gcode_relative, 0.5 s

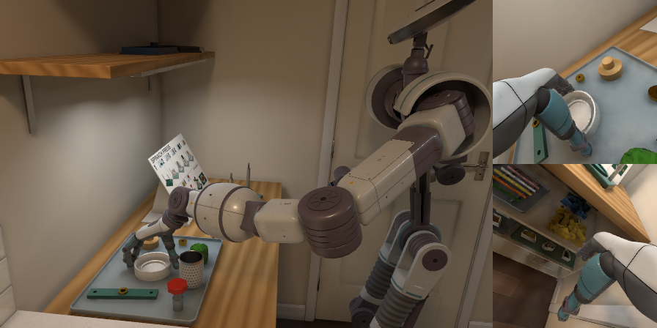R 232 -385 752, -9 -6 -99, 99 -14 -8, 119, tips 21 -14 152, 30 130 154, 6 130 155. L 805 250 894, 1 0 -100, -100 5 -1, 119, tips 21 14 152, 30 -130 154, 6 -130 154. Base. Camera 454 1233 1555, 7 -95 -31, -100 -8 3

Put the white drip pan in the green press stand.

T2 G91 G1 X0.0 Y0.0 Z0.0 A0.0 B0.0 C0.0 S93.9
T2 M100 (thumb) 0.3 -12.1 1.5
T2 M100 (index) -0.1 9.4 1.2
T2 M100 (middle) 0.1 9.2 -0.1
